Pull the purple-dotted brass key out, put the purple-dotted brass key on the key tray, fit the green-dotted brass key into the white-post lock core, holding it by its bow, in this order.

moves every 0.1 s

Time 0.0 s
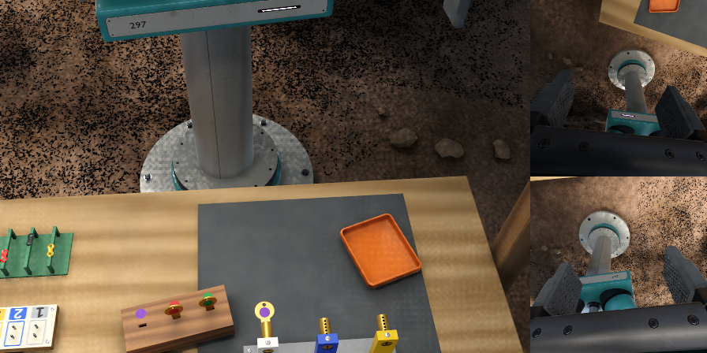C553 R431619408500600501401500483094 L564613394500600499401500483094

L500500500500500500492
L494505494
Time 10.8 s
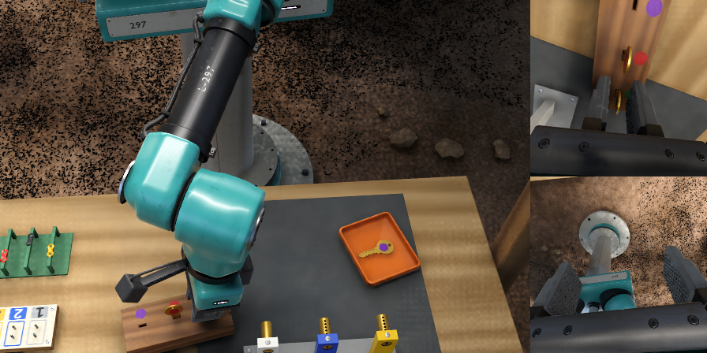C553 R431619408500600501401500483094 L478687339482598494475502597022

hold
L500500500500501500478
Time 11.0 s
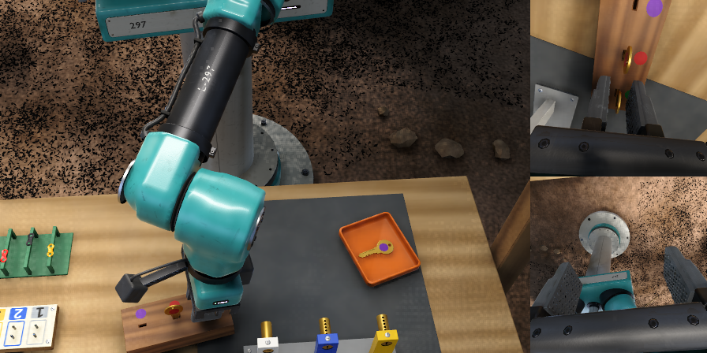C553 R431619408500600501401500483094 L478687339482598494475502597021

hold
hold
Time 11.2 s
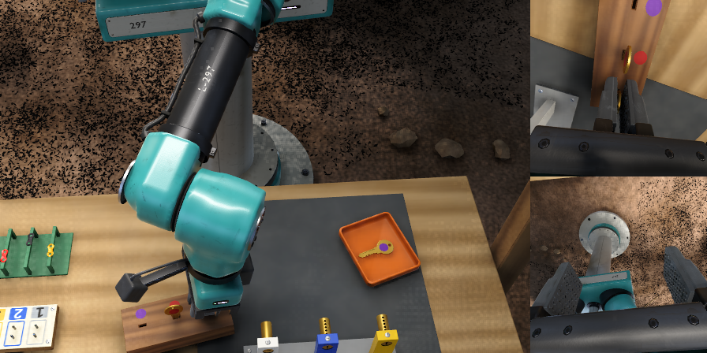C553 R431619408500600501401500483094 L478687339481598494476502597003

hold
hold
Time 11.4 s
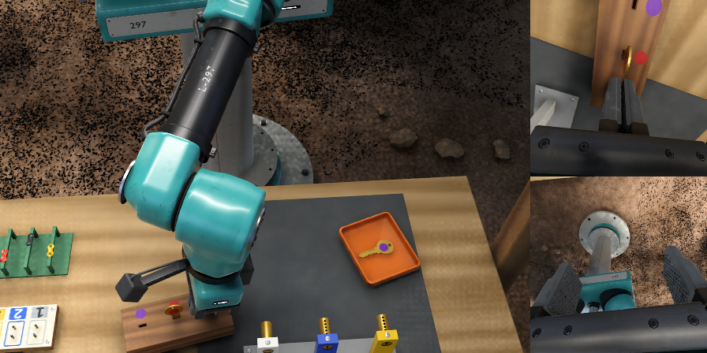C553 R431619408500600501401500483094 L478687339481598494476502597002

hold
L499492500
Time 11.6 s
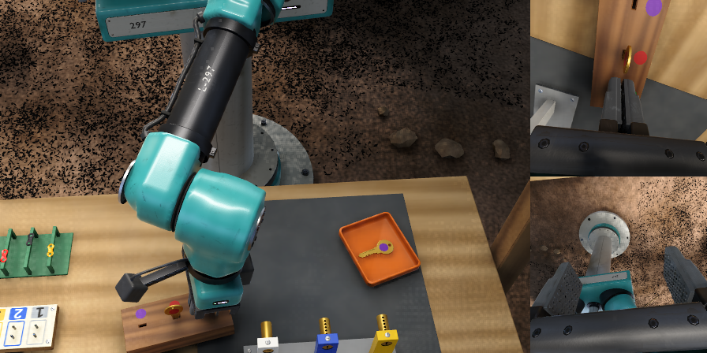C553 R431619408500600501401500483094 L478687339481598494476502597001

L499484500
L500481500
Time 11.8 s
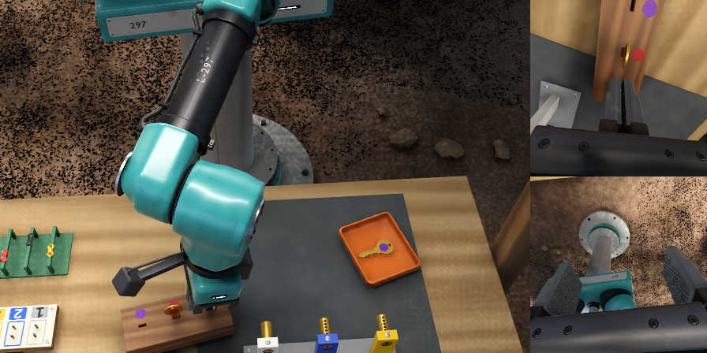C553 R431619408500600501401500483094 L478682339481598493476502597001

L500484500499501500500
L501488500494503502500
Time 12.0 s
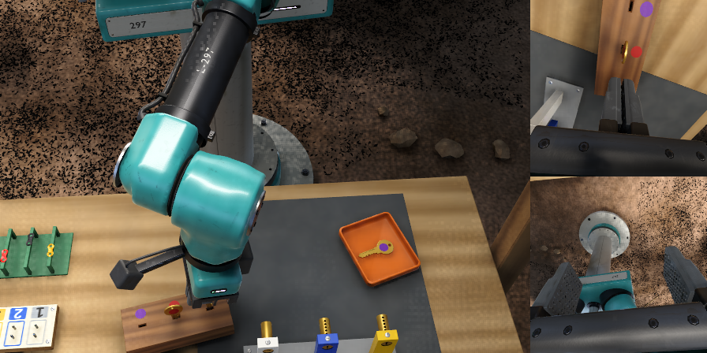C553 R431619408500600501401500483094 L478680339481598493476502597001

L503493500490506504500
L505496501487507505500
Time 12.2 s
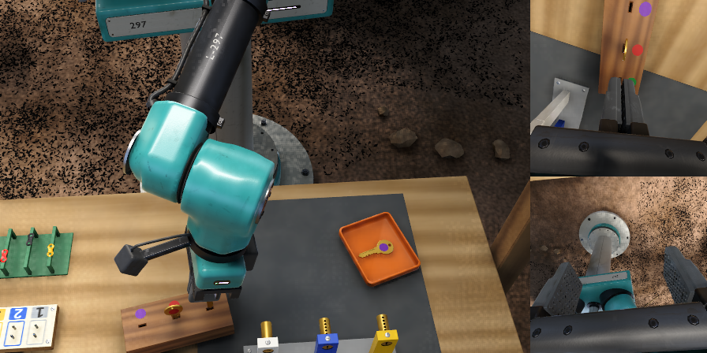C553 R431619408500600501401500483094 L478678339477596485482511598001

L505498501485507505500
L506498501483506505500
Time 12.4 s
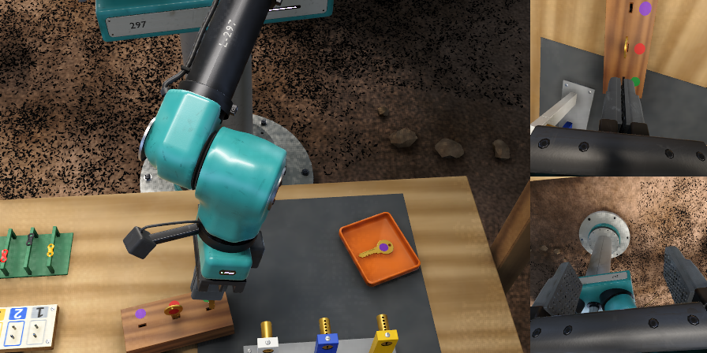C553 R431619408500600501401500483094 L479678339474594477485519597001

L506498501483506504500
L506498501483505503500
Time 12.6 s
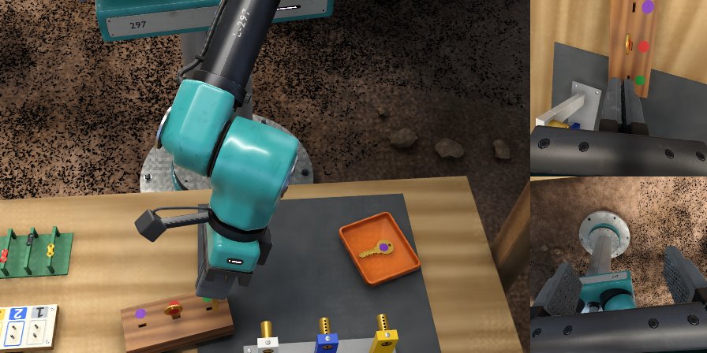C553 R431619408500600501401500483094 L481677340468588464489534593001

L507499501483504503500
L508499501482503502500
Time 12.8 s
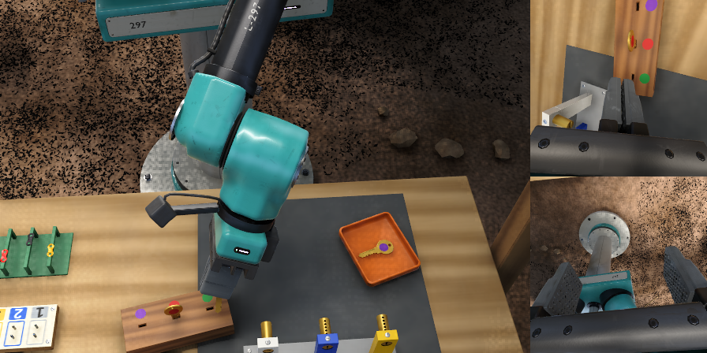C553 R431619408500600501401500483094 L483677340465582454491546588001

L508499501482503501500
L508499502482502501500
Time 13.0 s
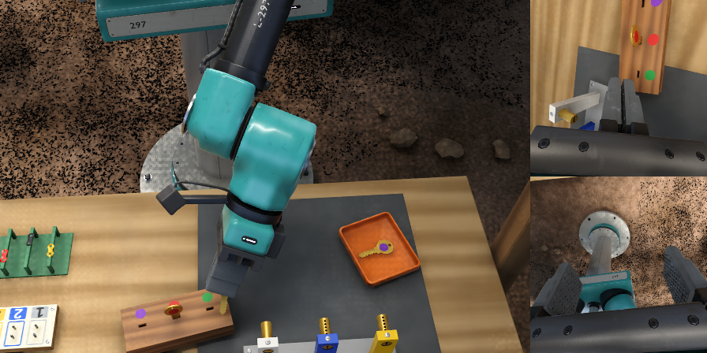C553 R431619408500600501401500483094 L484677340464574444492558581001

L509499501482501501500
L508499501482501500500
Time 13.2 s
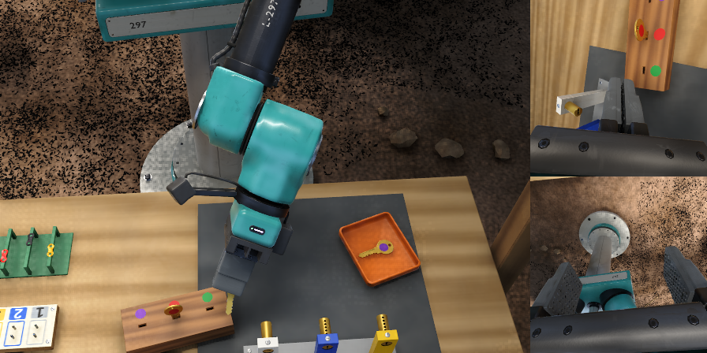C553 R431619408500600501401500483094 L486677340463568437492566575001

L508499501482500499500
L508499502482500499500
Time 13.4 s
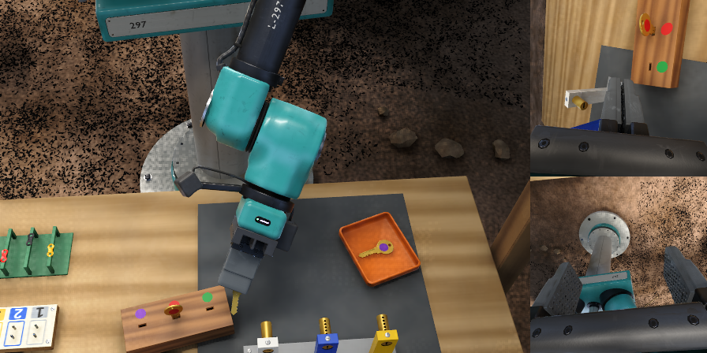C553 R431619408500600501401500483094 L488677341464556426493578563001

L508499501482499499500
L508499501482498498500
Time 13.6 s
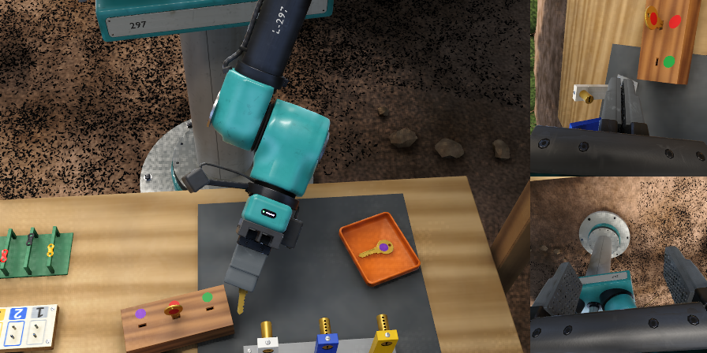C553 R431619408500600501401500483094 L489676341464549420493584554001

L507499501482498497500
L507499501482497497500
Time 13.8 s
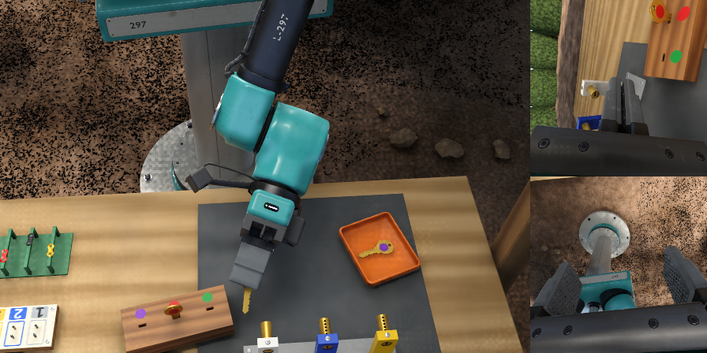C553 R431619408500600501401500483094 L491676341467535413495592539001

L507499500482496497500
L506499500482496497500
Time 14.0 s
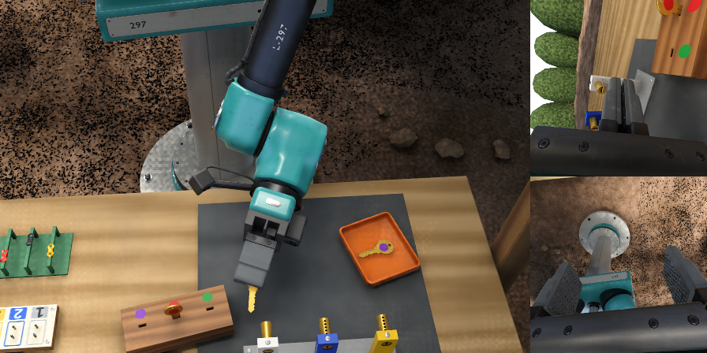C553 R431619408500600501401500483094 L493676341470524407495596526001

L506499500483496496500
L506499500485495496500
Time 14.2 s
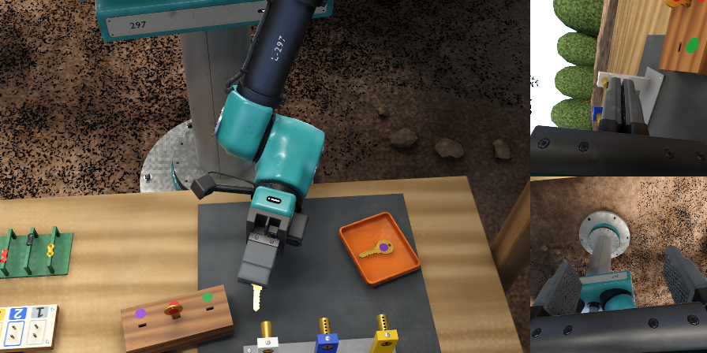C553 R431619408500600501401500483094 L494676341473516405497599517001

L505498499486495497500
L503499498489496498500
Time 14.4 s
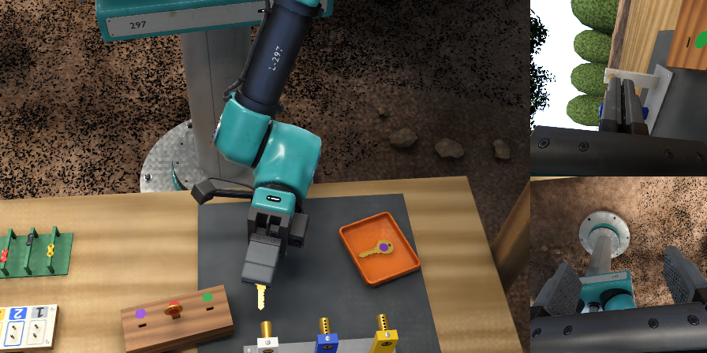C553 R431619408500600501401500483094 L495675341478504403499600504001

L503500497492497499500
L501501496
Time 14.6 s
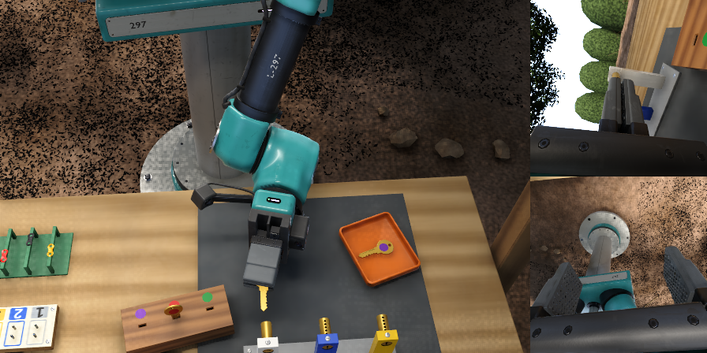C553 R431619408500600501401500483094 L496675340479500402500600500001

L500502495
hold
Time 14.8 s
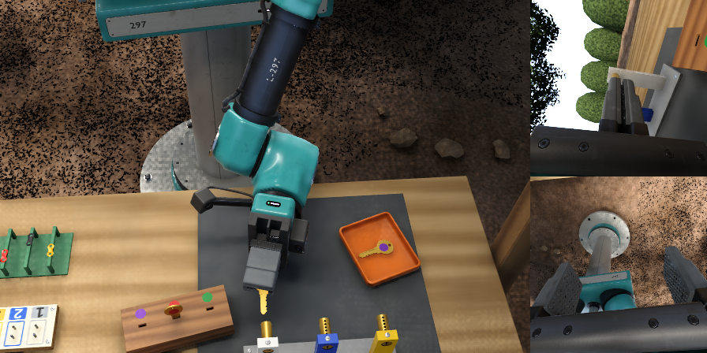C553 R431619408500600501401500483094 L496676339479499402500600499001

hold
L500500499
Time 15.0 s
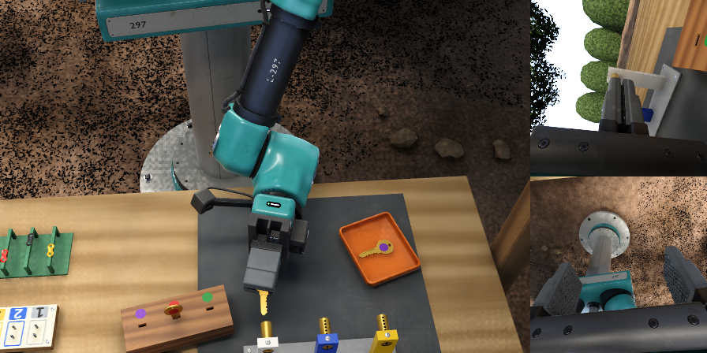C553 R431619408500600501401500483094 L496676339479499402500600499001

hold
hold
hold
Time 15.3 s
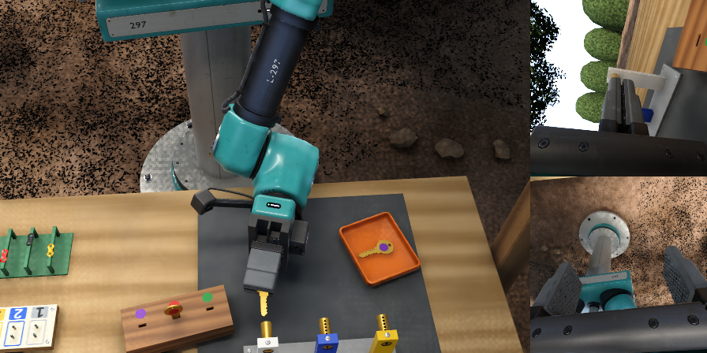C553 R431619408500600501401500483094 L496676339479499402500600499001

L500499498
L501499496500499500500
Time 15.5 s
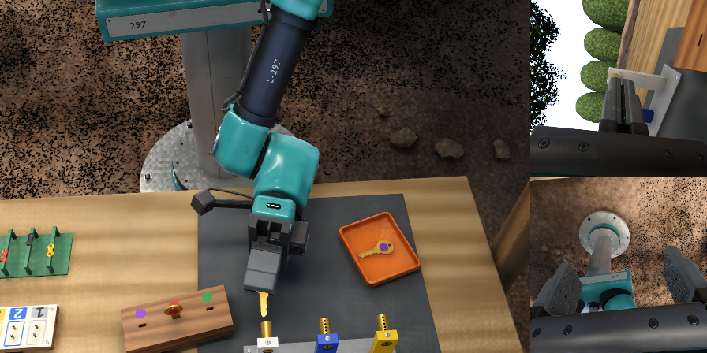C553 R431619408500600501401500483094 L496675338480499402500600499001

L501499496
L500500496
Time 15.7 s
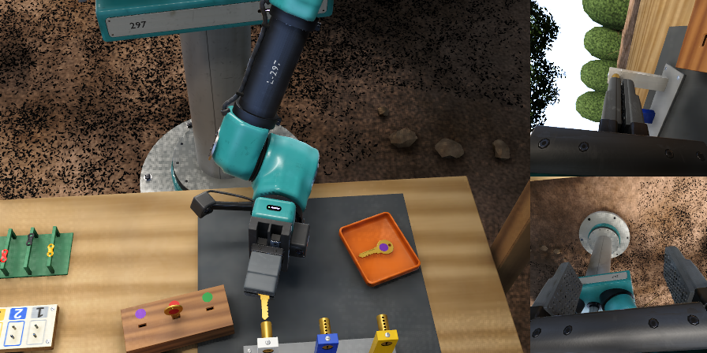C553 R431619408500600501401500483094 L496675337480499402500600499001

L500500496
L500500497
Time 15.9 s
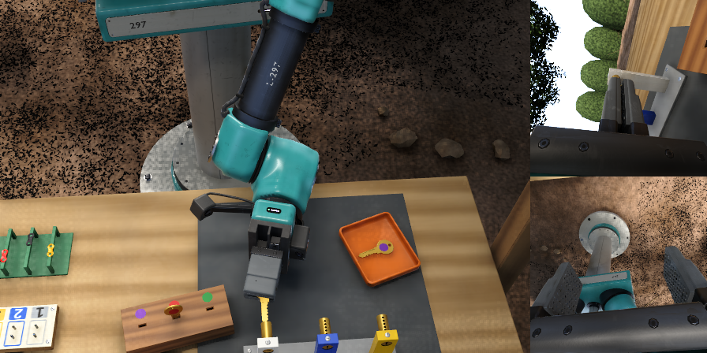C553 R431619408500600501401500483094 L496675336480499402500600499001

L500500497
L500500497
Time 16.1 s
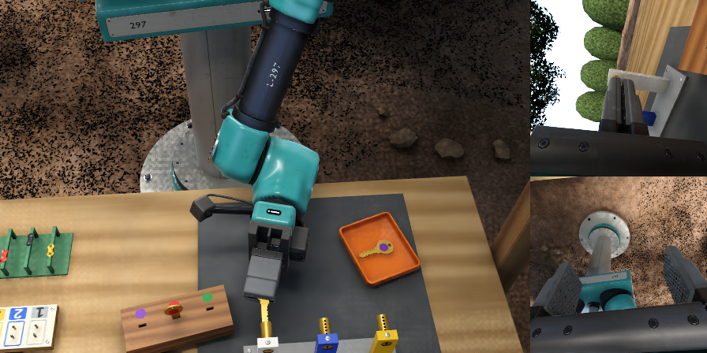C553 R431619408500600501401500483094 L496675336480499402500600500001

L501500498
hold
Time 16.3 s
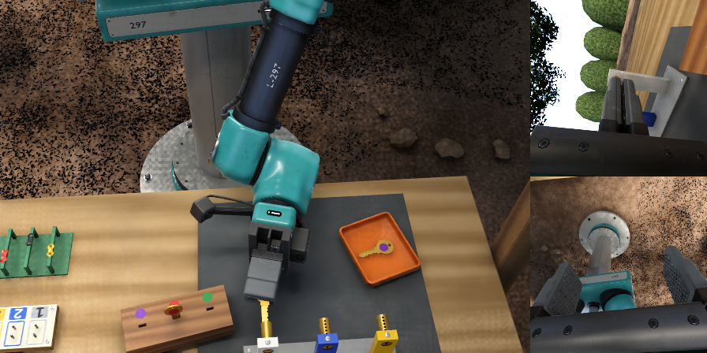C553 R431619408500600501401500483094 L496675335480499402500600500001

hold
L500500497
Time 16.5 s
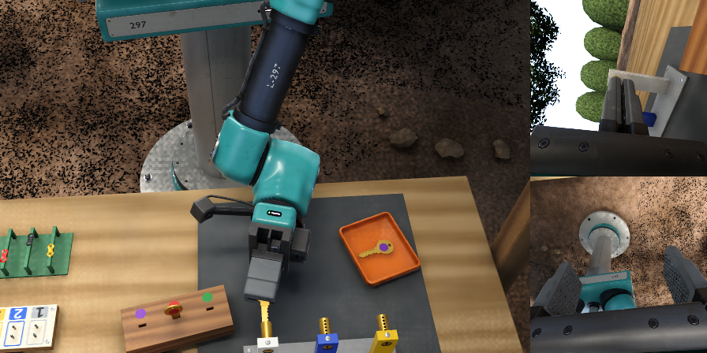C553 R431619408500600501401500483094 L496675335480499402500600499001

L501501494
L501501492
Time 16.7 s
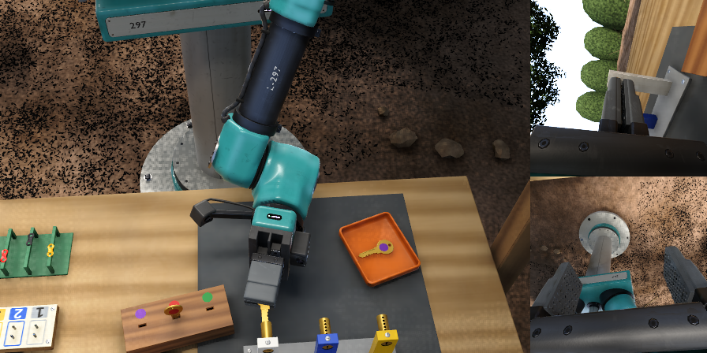C553 R431619408500600501401500483094 L496675334480499402500600499001

L501500491
L501500491
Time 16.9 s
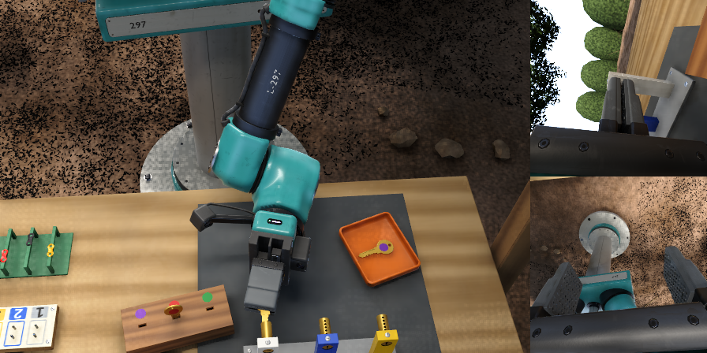C553 R431619408500600501401500483094 L496675332480499402500600499001

L501500492
L501500492
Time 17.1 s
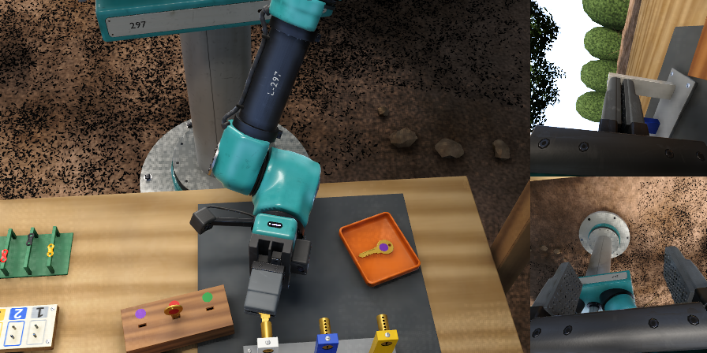C553 R431619408500600501401500483094 L496675331480499402500600499002

L501500493
L501500495
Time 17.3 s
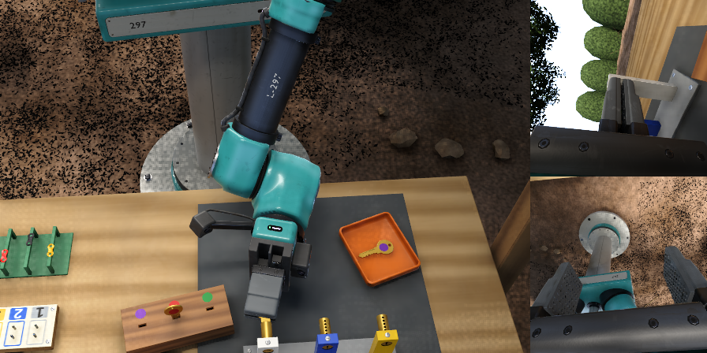C553 R431619408500600501401500483094 L496675330480499402500600499001

hold
hold
L501501499
L501501500
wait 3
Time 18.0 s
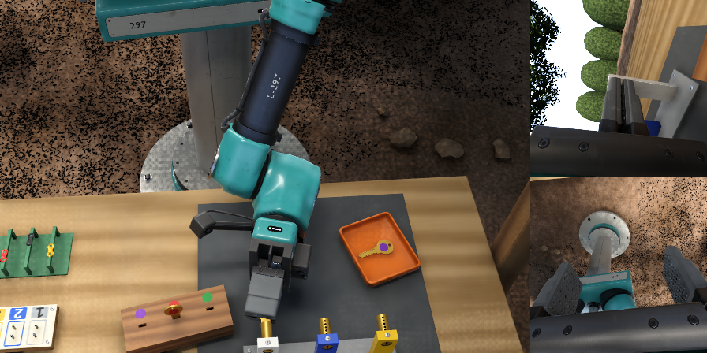C553 R431619408500600501401500483094 L496675330480499402500600499001

L501501499500500500512
hold
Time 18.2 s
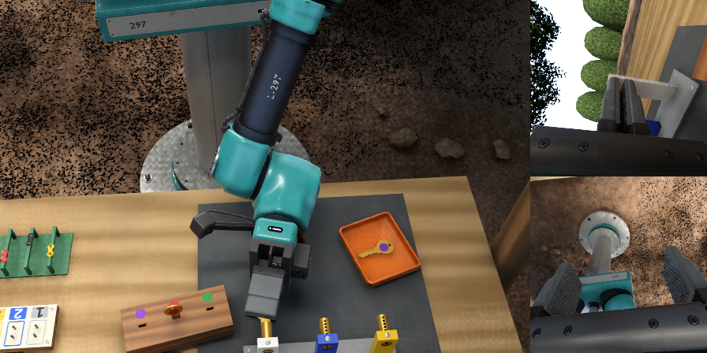C553 R431619408500600501401500483094 L497675329480499402500600499008

hold
hold
L500500501
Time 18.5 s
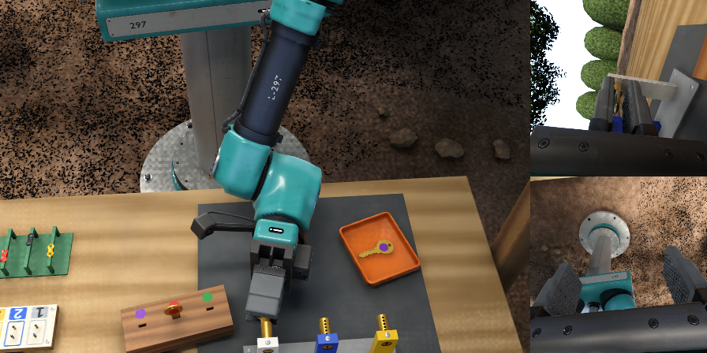C553 R431619408500600501401500483094 L497675329480499402500600499013

L501500509
L503498518500500500540
